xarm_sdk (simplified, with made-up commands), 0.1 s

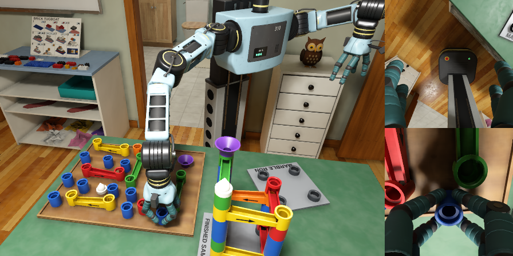R 414 -654 41, 0 0 -100, 70 71 0, 6, tips 19 -11 130, 19 11 130, -19 11 130, -19 -11 130. L 423 101 305, 0 0 -100, 0 -100 0, 112, tips 19 66 131, 19 -66 131, -19 -66 131, -19 66 131. Base. Camera 867 -847 661, -70 45 -55, 54 84 1
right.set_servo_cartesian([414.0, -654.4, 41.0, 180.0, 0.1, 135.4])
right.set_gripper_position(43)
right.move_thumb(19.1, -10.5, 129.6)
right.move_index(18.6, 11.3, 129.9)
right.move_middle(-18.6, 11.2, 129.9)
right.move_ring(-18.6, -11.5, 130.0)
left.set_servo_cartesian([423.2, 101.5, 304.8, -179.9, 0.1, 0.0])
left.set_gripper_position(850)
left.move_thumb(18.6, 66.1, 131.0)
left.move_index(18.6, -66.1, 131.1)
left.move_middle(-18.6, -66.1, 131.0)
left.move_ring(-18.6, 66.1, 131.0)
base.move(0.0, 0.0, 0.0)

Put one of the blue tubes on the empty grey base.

right.set_servo_cartesian([413.2, -652.1, 69.7, 180.0, 0.1, 135.4])
right.set_gripper_position(0)
right.move_thumb(18.6, -0.9, 124.8)
right.move_index(18.6, -4.8, 121.8)
right.move_middle(-18.6, -4.8, 121.8)
right.move_ring(-18.6, 4.8, 121.9)
left.set_servo_cartesian([422.9, 101.6, 304.9, -180.0, 0.1, 0.0])
